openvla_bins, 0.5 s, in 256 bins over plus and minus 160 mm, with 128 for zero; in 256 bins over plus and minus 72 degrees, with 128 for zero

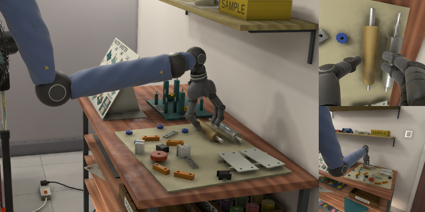R 180 64 1957, 19 90 38, 90 -31 29, 49, tips 0 -36 176, 15 35 178, -15 35 178. Base. Camera 1464, 4 -95 -30

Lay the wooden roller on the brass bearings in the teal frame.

127 143 133 128 128 128 82 128 128 128 128 128 128 128 128 128 128 128 128
